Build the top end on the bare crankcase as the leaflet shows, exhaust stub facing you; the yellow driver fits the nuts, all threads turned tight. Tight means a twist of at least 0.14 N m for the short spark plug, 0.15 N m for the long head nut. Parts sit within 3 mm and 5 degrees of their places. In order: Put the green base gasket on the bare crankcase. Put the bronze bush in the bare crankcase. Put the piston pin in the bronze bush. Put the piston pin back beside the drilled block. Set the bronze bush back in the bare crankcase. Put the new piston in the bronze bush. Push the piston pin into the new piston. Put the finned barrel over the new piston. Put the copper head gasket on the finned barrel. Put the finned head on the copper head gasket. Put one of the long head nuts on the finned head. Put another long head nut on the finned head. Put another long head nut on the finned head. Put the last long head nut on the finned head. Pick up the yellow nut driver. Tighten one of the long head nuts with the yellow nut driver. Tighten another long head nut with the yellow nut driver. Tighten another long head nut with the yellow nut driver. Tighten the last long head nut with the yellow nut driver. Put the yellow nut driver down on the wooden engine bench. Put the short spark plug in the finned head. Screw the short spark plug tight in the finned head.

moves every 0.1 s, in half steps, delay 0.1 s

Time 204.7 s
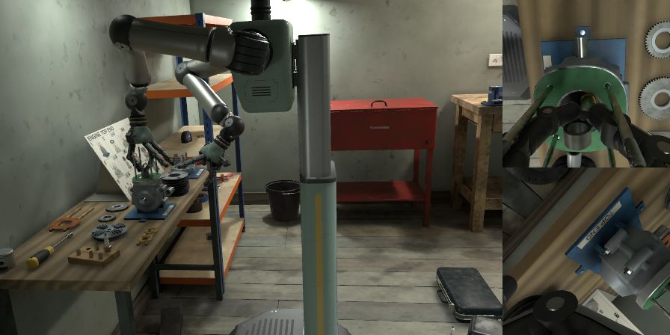C516 R446624655437576487449446433126t500431645i523460542m500602630r477460539e443536731 L403607640501599487403504523006t500511644i523398629m500487647r477396628e417493590

R466518525498508491500
R460508514497506495500 Li500497498m500509496
R457502507500504498500
R456496496 Lm500510496
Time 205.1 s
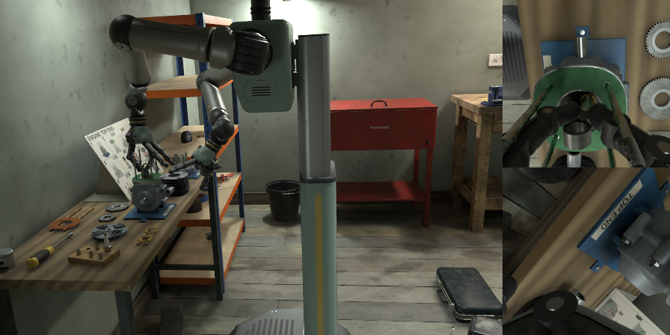C516 R438628659441580491441450437126t500431645i523460542m500602630r477460539e466551749 L403607641501599487403504523006t500510644i523397629m500486647r477396628e417493589

R458496497 Li500499500
R461492491 Lt500492496i500501501m500512496
R465496492
R471496492
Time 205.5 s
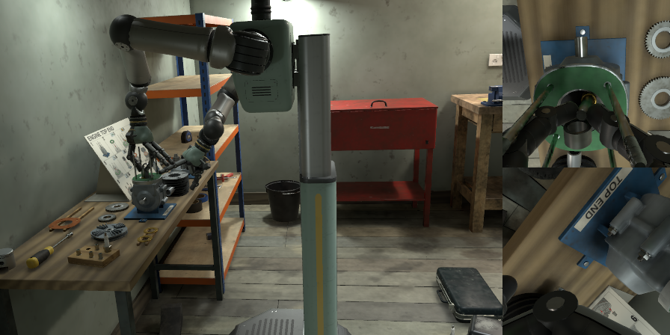C516 R429627659441581492441450436126t500431645i523460542m500602630r477460539e480564750 L403607640501599487403504523006t500509643i523396628m500486647r477396628e417494590

R475498492 Li500497497
R483500492 Li500497498
R489500493
R495498497 Li500497498
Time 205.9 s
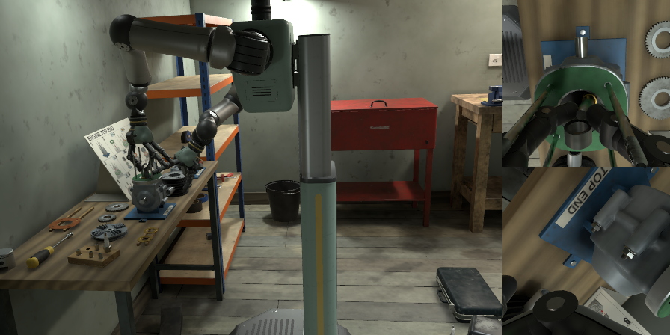C516 R424628658441581491441450437126t500431645i523460542m500602630r477460539e483568748 L403607640501599487403504523006t500509643i523397629m500486647r477396628e417494590

Li500499499
hold
hold
hold
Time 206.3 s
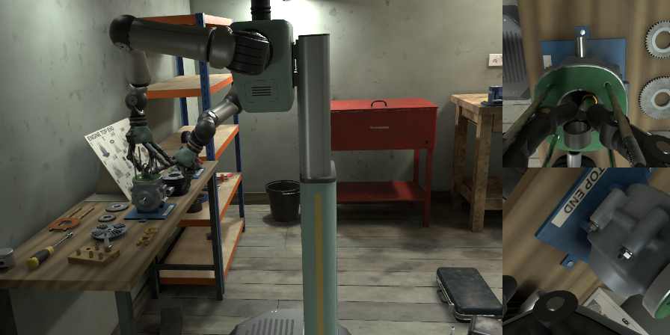C516 R424627657441580491441450437126t500431645i523460542m500602630r477460539e483568748 L403607641501599487403504523006t500509643i523397629m500486647r477396628e417494590

R500500498
hold
hold
hold
L503500497500500502500
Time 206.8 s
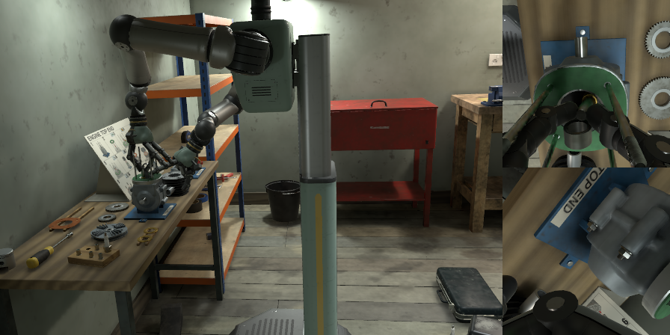C516 R424627657441580491441450437126t500431645i523460542m500602630r477460539e483568748 L403607640501599487403504523006t500509643i523398630m500486647r477396628e417493590

L503500497499500504500
L505498497501500504500
L505498497501500504500
Li500497498
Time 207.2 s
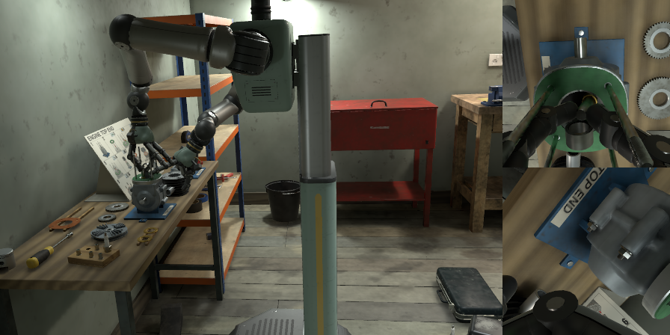C516 R424628657441580491441450437126t500431645i523460542m500602630r477460539e483568748 L403607640498599488403501523006t500509643i523398630m500486647r477396628e417493589

hold
hold
Li500499500
L502500498
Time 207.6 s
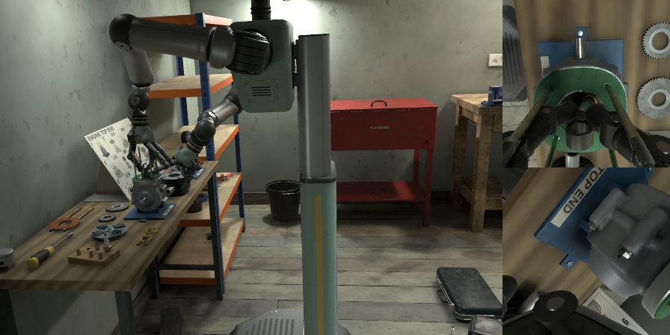C516 R424627657441580491441450437126t500431645i523460542m500602630r477460539e483568748 L403607640498599487403501523006t500509643i523396628m500486647r477396628e417493589

Li500501501
hold
hold
L502498498i500497498m500505499
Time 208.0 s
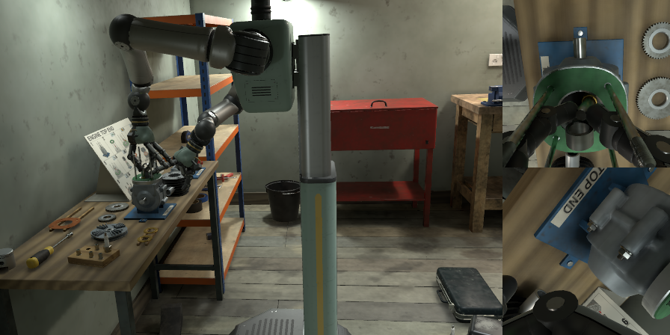C516 R424627657441580491441450437126t500431645i523460542m500602630r477460539e483568748 L403607640498599487403501523006t500509643i523399631m500486647r477396628e417493589

Li500497498
Lm500505499
Li500501500m500506499
Li500499499
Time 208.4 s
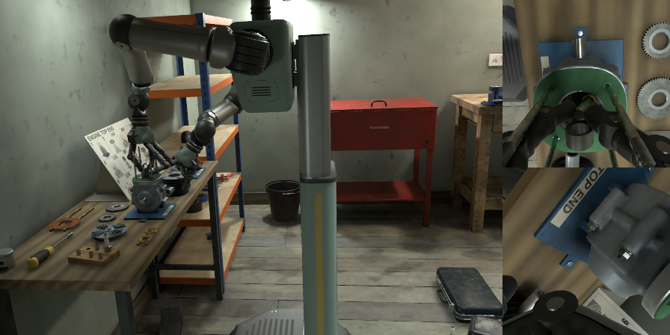C516 R424627657441580491441450437126t500431645i523460542m500602630r477460539e483568748 L403607640498599487403501523006t500508643i523397629m500484648r477396628e417493589

Lm500507498
hold
hold
hold
Li500501501
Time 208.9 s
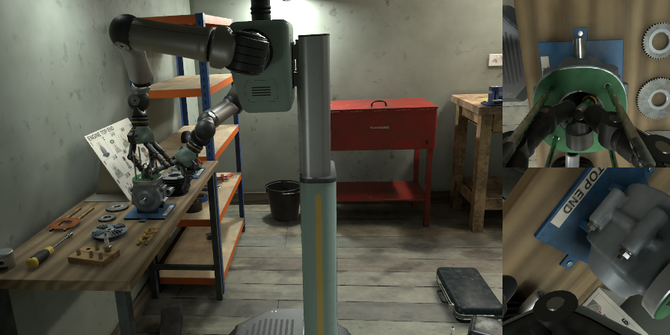C516 R424627657441580491441450437126t500431645i523460542m500602630r477460539e483568748 L403607640498599487403501523006t500507642i523397629m500484649r477396628e417493589

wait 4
Lm500515494
hold
hold
Lm500514495
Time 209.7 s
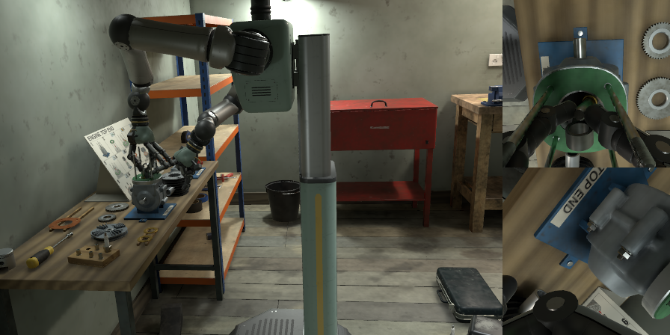C516 R424627657441580491441450437126t500431645i523460542m500602630r477460539e483568748 L403607640498599487403501523005t500508642i523397629m500485648r477396628e417493589

hold
hold
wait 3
Lt500503504
Lt500503505
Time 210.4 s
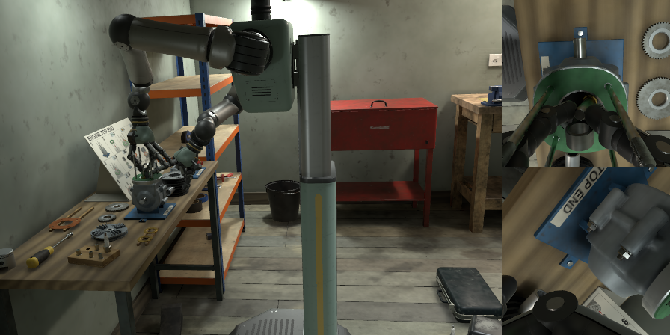C516 R424627657441580491441450437126t500431645i523460542m500602630r477460539e483568748 L403607640498599487403501523006t500509643i523397629m500486648r477396628e417493589

hold
Lt500498503
Lt500493499
Lt500488495
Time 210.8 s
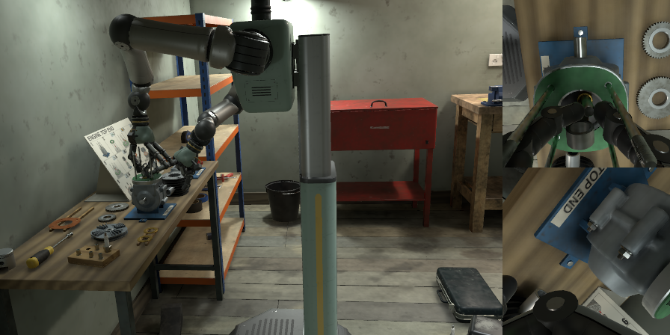C516 R424627657441580491441450437126t500431645i523460542m500602630r477460539e483568748 L404607640498599487403501523006t500515649i523397629m500491646r477396628e417493589

hold
hold
Lt500496495
Lt500498495
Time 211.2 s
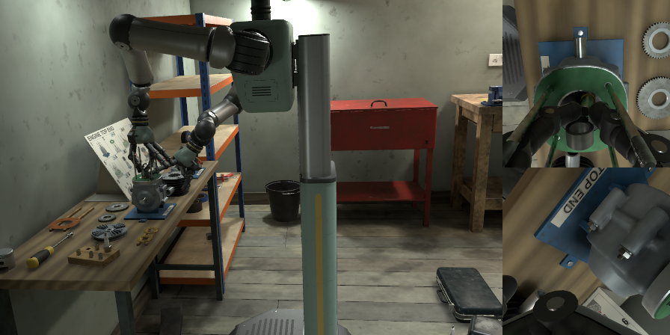C516 R424627657441580491441450437126t500431645i523460542m500602630r477460539e483568748 L404607640498599487403501523005t500512647i523397629m500489647r477396628e417493589

Lt500498495
Lt500494493
Lt500500495m500495500
Lt500504498m500491501
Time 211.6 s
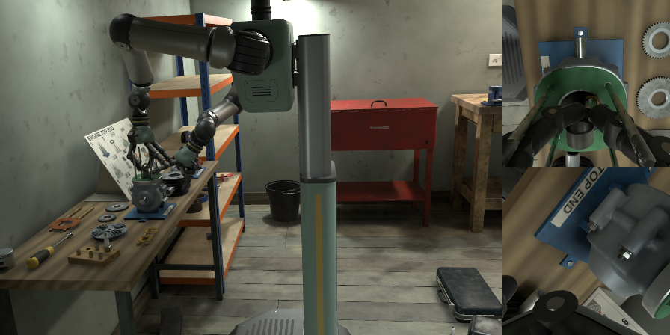C516 R424627657441580491441450437126t500431645i523460542m500602630r477460539e483568748 L404607640497599487403500523003t500511641i523397629m500491646r477396628e417493589

Lt500509502
Lt500509505
Lt500503504m500500499
Lt500499502i500500499m500502500
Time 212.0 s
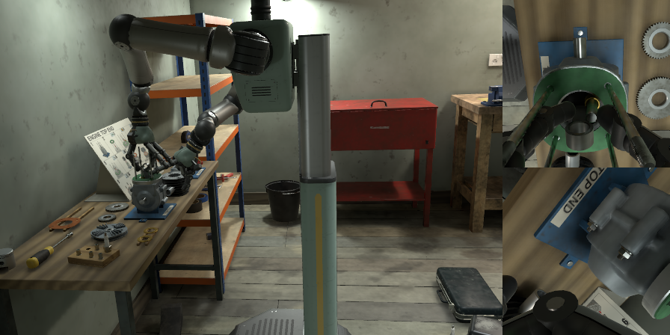C516 R424627657441580491441450437126t500431645i523460542m500602630r477460539e483568748 L404607640498599487403501523019t500520644i523397629m500483647r477396628e417493589

Li500499499
Lt500497500i500498498
Lt500496500i500496496m500501500
Lt500494500i500497497
Lt500494500
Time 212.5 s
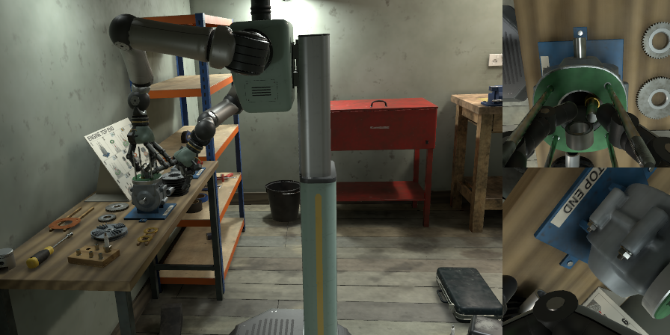C516 R424627657441580491441450437126t500431645i523460542m500602630r477460539e483568748 L403607640497599487403500523014t500517645i523398629m500485647r477396628e417493589

Lt500494499
Lt500495498
Lt500498499
Lt500503500
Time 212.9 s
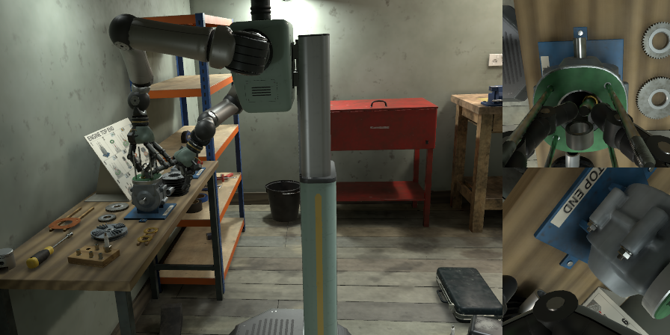C516 R424627657441580491441450437126t500431645i523460542m500602630r477460539e483568748 L404607640498599487403501523009t500512645i523398629m500485647r477396628e417493589

hold
Li500497497
Lt500502500
hold
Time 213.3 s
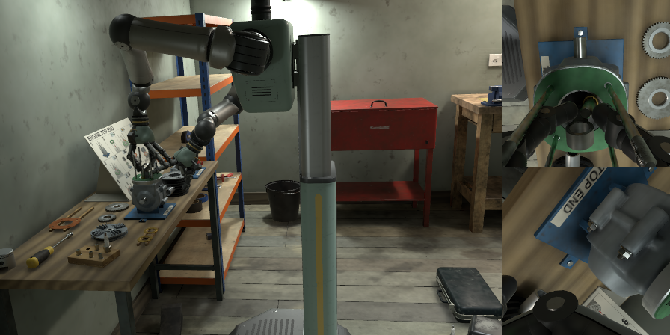C516 R424627657441580491441450437126t500431645i523460542m500602630r477460539e483568748 L404607640498599487403501523012t500515645i523397629m500485647r477396628e417493589

Lt500501500
hold
L502500498501500504500
L504504499500502510500
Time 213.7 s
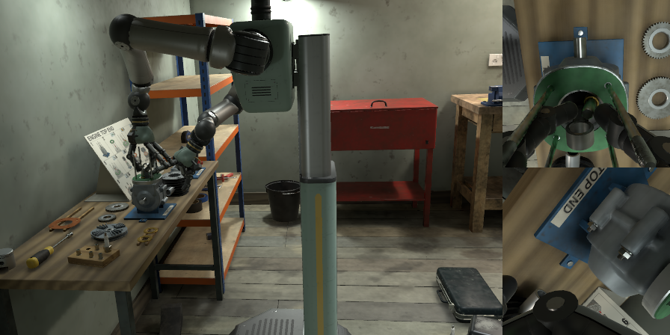C516 R424627657441580491441450437126t500431645i523460542m500602630r477460539e483568748 L404607640497599487403500523013t500516645i523397628m500485647r477396628e417493589

L505504497501502515500
L504504499500502516500
L504504499501502515500
hold
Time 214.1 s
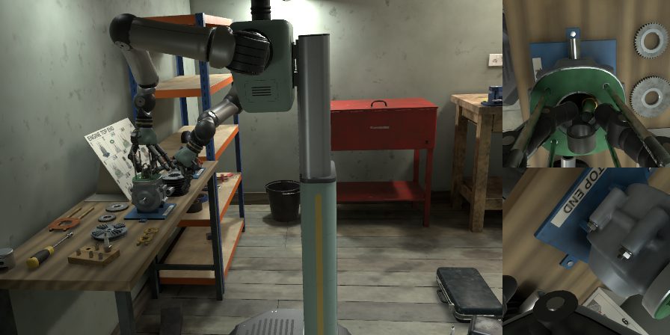C516 R424627657441580491441450437126t500431645i523460542m500601630r477460539e483568748 L404609640487598488404490525013t500516645i523397628m500485647r477396628e417493590

L500500498501500504500
hold
hold
hold
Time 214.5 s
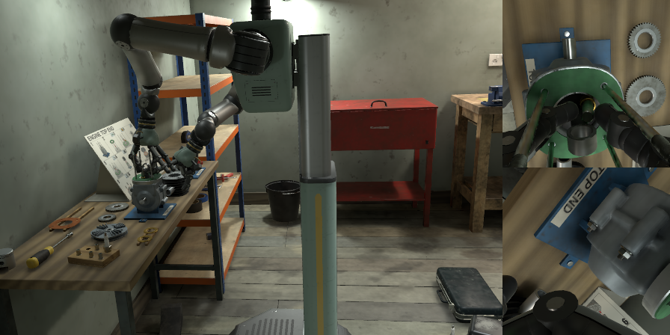C516 R424628657441580491441450437126t500431645i523460542m500601630r477460539e483568748 L404609640484598488404487525013t500516645i523397628m500486647r477396628e417493590

L504498499
hold
L502498500
Rm500501499
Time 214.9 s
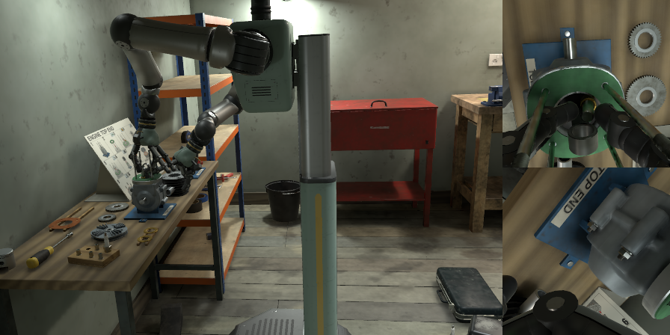C516 R424627657441580491441450437126t500431645i523460542m500601631r477460539e483568748 L404609641484598488404487525012t500516645i523397628m500486647r477396628e418493591

hold
hold
Lt500490498m500515494
hold
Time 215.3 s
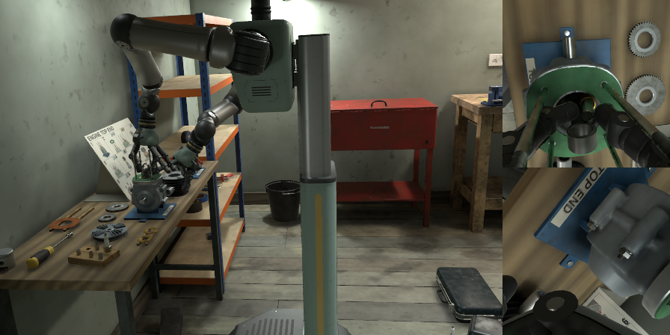C516 R424627657441580491441450437126t500431645i523460542m500601631r477460539e483568748 L404609641484598488404487525012t500516645i523397628m500486647r477396628e418493591

Lt500490498m500514493
Lt500484496m500514493
Lt500481494
Lm500515493
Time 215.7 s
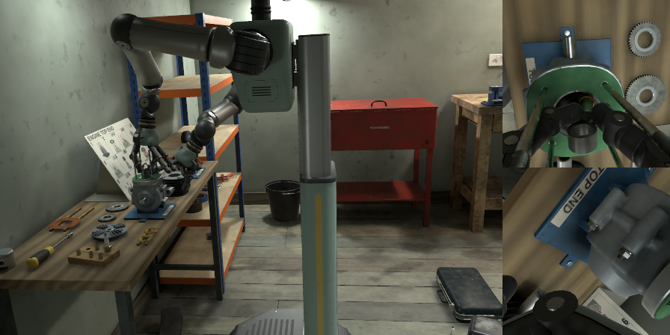C516 R424627657441580491441450437126t500431645i523460542m500602630r477460539e483568748 L404609641484598488404487525005t500512646i523397628m500489645r477396628e418493591

Lm500518492
Lt500486494
Lm500520491
hold
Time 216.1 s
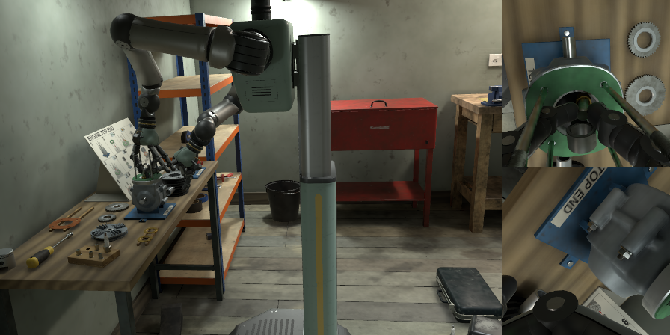C516 R424628657441580491441450437126t500431645i523460542m500602630r477460539e483568748 L404609641484598488404487525005t500509646i523396628m500487646r477396628e418493591

hold
L503500497500500498500
L503498497499500496500
L500496498499500494500
L500494498500500492500
